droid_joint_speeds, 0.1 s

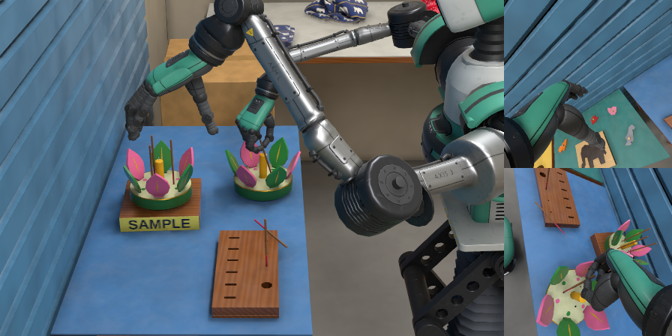R joints 54 83 -67 94 101 -54 -42, 437 -422 933, -12 -15 -98, 69 70 -19, 0, tips 18 37 106, 19 52 108, 7 45 63, -10 42 56, -22 42 51. L joints 91 41 -44 86 60 -104 30, 556 246 1306, 1 0 -100, -100 0 -1, 96, tips 15 12 123, 21 -106 124, 4 -106 125, -13 -107 122, -28 -104 102. Torso joints 335. Base. Camera 396 1381 1831, 3 -88 -47, -100 -3 -1

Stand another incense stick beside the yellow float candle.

[-0.27, 0.36, -0.08, -0.02, 1.16, 0.55, -1.08, 1.00, 0.000, 0.000, 0.000, 0.000, 0.000, 0.000, 0.000, 0.000, 0.000, 0.000, 0.000, 0.000, 0.000, 0.000, 0.000, 0.00, -0.01, -0.01, -0.02, -0.01, 0.01, -0.01, 0.00, 0.000, 0.000, 0.000, 0.000, 0.000, 0.000, 0.000, 0.000, 0.000, 0.000, 0.000, 0.000, 0.000, 0.000, 0.000, 0.000, 0.000, 0.000, 0.00]
